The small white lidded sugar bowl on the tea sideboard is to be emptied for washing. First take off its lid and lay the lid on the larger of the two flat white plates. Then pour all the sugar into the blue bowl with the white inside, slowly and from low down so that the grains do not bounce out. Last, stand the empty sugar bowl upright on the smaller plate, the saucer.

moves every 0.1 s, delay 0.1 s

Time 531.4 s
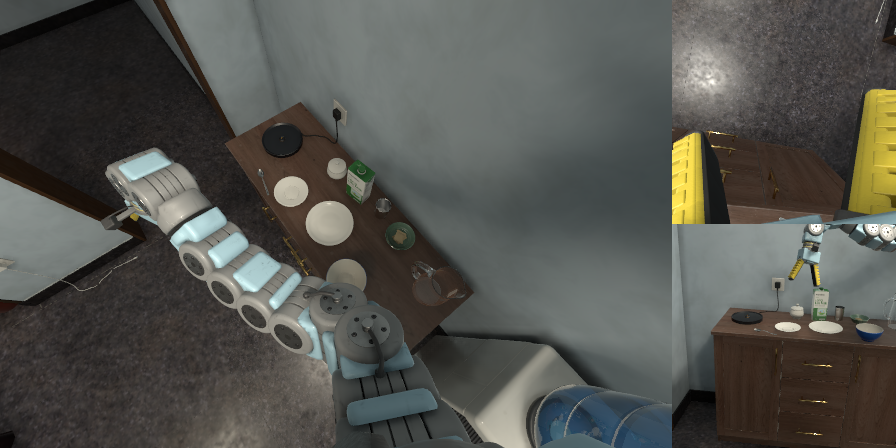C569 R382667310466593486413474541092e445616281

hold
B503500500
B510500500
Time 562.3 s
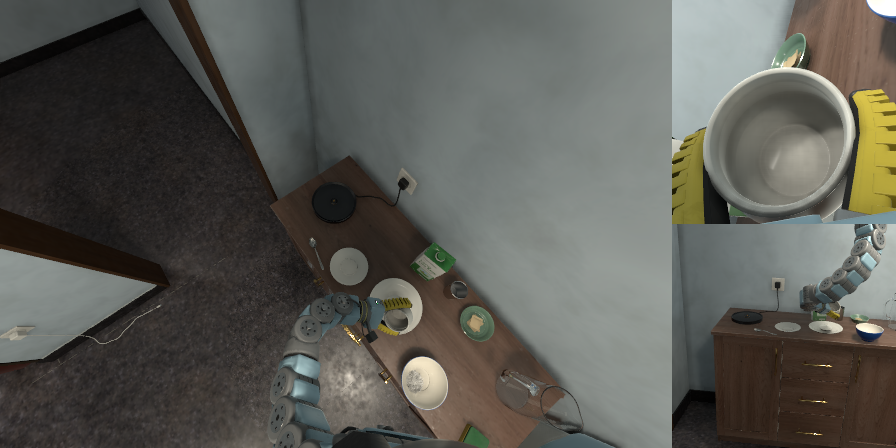C569 R550725264594535493476550417084e476675218

R474510547480483507500
R473512543483482506500
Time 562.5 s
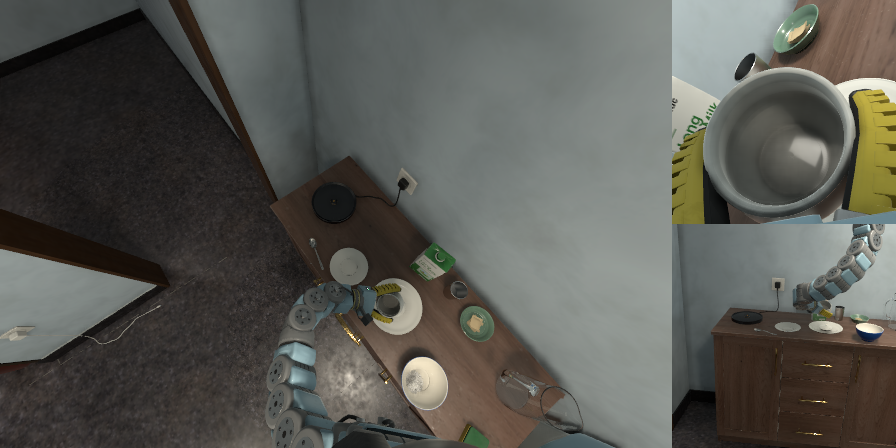C569 R544727274592538500485536408084e474675224

R472515539485481506500
R471517536487480506500
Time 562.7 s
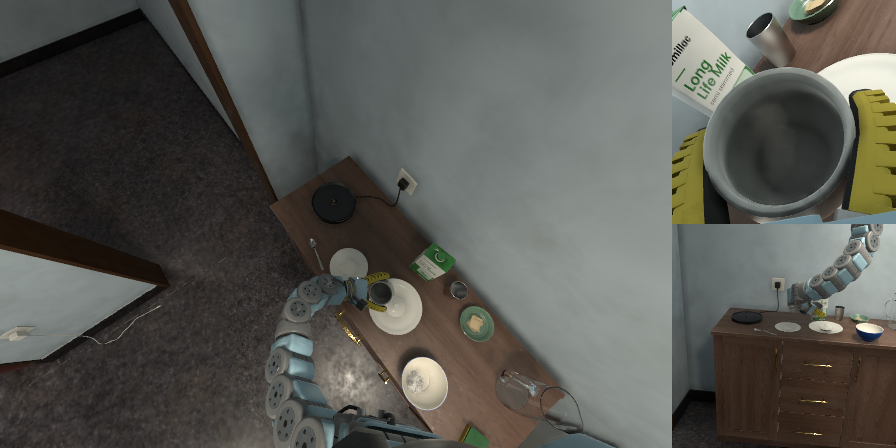C569 R538731282590542509498525403084e473675227

R471518537489479505500
R470519534489479505500e495499506
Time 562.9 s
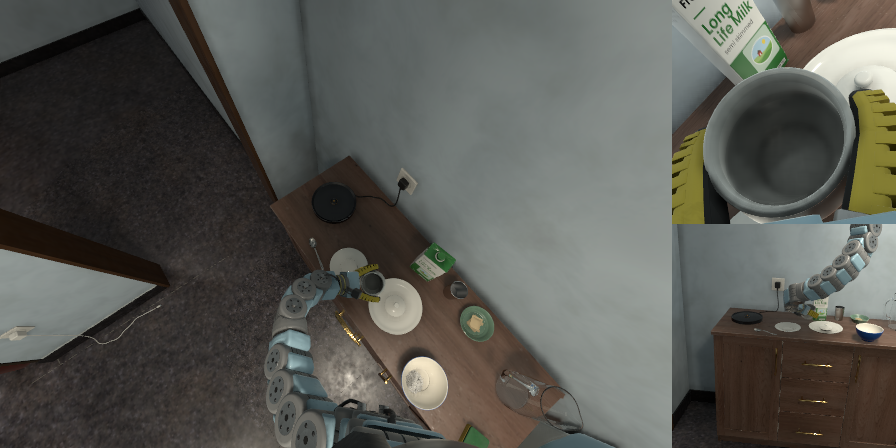C569 R533734288588545516509518402084e473675229

R470519533489479506500e495498508
R472518532489480506500
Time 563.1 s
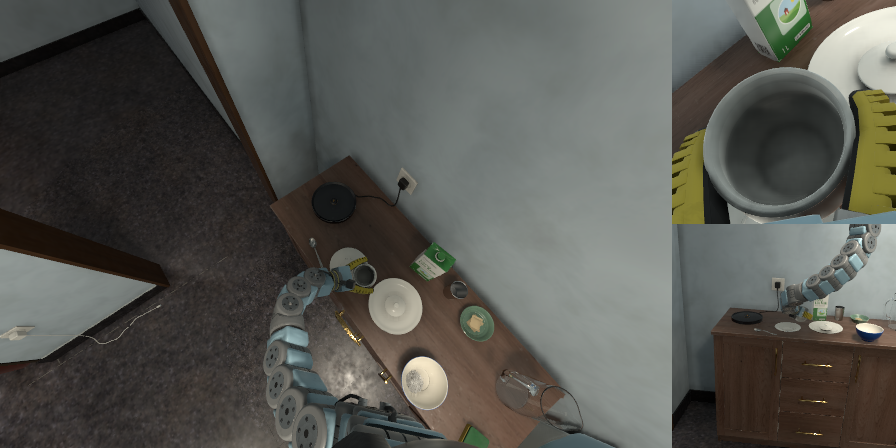C569 R526738296583549525524510403084e472675231

R475516528491482505500
R481511522494487504500
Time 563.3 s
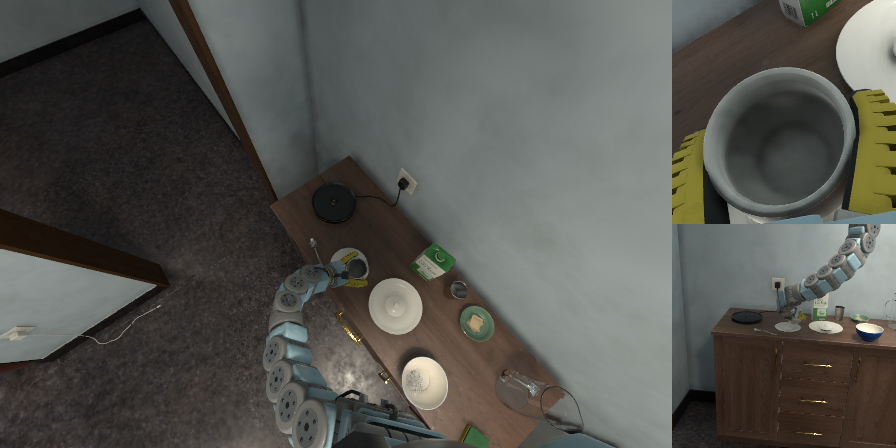C569 R519743303577554534539502408084e472675233

R488506514496491503500
R494504508498495502500
